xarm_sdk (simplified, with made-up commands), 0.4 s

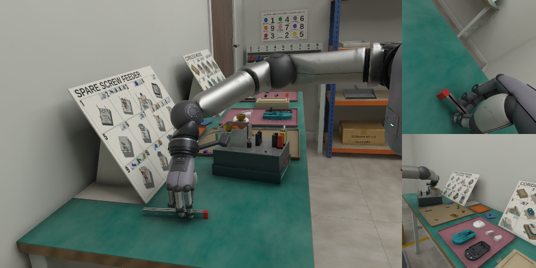R 515 137 15, 0 0 -100, -7 100 0, 7, tips 13 27 105, 20 47 106, 6 47 106, -8 34 56. Base. Camera 311 701 369, 27 -91 -30, -96 -26 -6
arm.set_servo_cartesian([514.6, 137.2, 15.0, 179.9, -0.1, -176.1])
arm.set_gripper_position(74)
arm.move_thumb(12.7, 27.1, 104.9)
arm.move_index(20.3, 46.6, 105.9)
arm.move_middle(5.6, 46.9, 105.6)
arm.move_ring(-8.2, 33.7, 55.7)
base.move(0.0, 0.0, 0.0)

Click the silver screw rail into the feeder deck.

arm.set_servo_cartesian([514.6, 137.0, 14.7, 179.9, -0.1, -176.1])
arm.set_gripper_position(0)
arm.move_thumb(14.7, 45.7, 97.9)
arm.move_index(18.1, 36.1, 101.8)
arm.move_middle(5.1, 39.8, 100.9)
arm.move_ring(-8.2, 33.7, 52.4)
base.move(0.1, 0.0, 0.0)
